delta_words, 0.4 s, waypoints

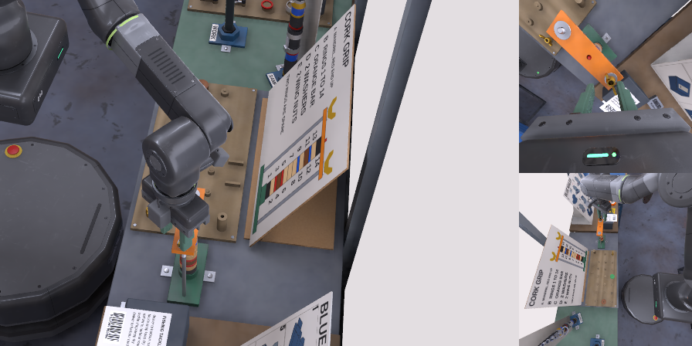R -56 1195 781, 0 100 0, 72 0 -70, 38. Base. Camera 1402, 6 79 61, 100 -7 0

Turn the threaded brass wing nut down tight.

R left 22 away 16 ccw 10 close 1 B500500500
